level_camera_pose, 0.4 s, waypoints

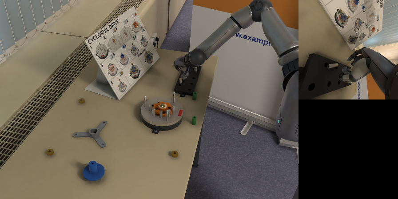R 148 833 1281, 15 93 32, -66 -15 74, 14, tips 14 20 91, 14 57 92, 5 36 62, -8 34 55. Base. Camera 903, 0 61 79, 100 0 0
R537708570515593532434485574014t500500500i500500500m500500500r500500500 B500500500

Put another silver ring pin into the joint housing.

R537710570510585552407490536013t501502500m501500500
